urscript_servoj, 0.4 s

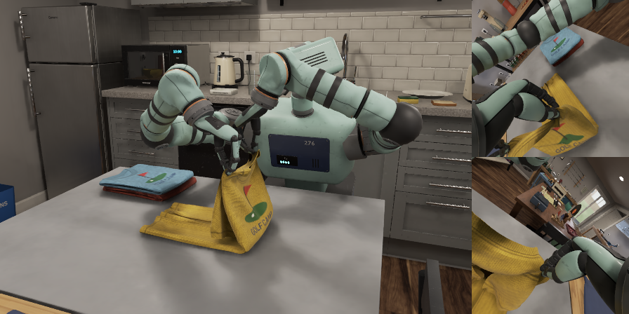R joints 108 49 -41 76 133 -99 12, 629 -52 984, -1 12 -99, 28 95 11, 0, tips 10 34 104, 17 37 104, 3 42 106. L joints 125 40 -56 94 138 -104 37, 479 -53 984, -1 19 -98, -13 97 19, 0, tips 13 -37 105, 19 -47 105, 4 -37 103. Torso joints 69. Base. Camera 1368 236 1242, -90 -33 -28, -35 94 0
servoj([1.8866, 0.8519, -0.7152, 1.3290, 2.3163, -1.7236, 0.2044]) # right
rq_move(255) # right
set_thumb([0.010, 0.034, 0.104]) # right
set_index([0.017, 0.037, 0.104]) # right
set_middle([0.003, 0.042, 0.106]) # right
servoj([2.1807, 0.7015, -0.9729, 1.6397, 2.4021, -1.8067, 0.6453]) # left
rq_move(255) # left
set_thumb([0.013, -0.037, 0.105]) # left
set_index([0.019, -0.047, 0.105]) # left
set_middle([0.004, -0.037, 0.103]) # left
set_torso([0.069])
set_base([0.000, 0.000, 0.0000])

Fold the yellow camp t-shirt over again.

servoj([1.7825, 0.9184, -0.6689, 1.4010, 2.3170, -1.6880, 0.1484]) # right
set_thumb([0.018, 0.068, 0.083]) # right
set_index([0.015, 0.018, 0.091]) # right
set_middle([0.005, 0.026, 0.097]) # right
servoj([2.1997, 0.6013, -1.0317, 1.5782, 2.3571, -1.8080, 0.6603]) # left
set_thumb([0.018, -0.073, 0.082]) # left
set_index([0.016, -0.024, 0.093]) # left
set_middle([0.004, -0.030, 0.098]) # left
set_base([0.000, 0.000, 0.0002])
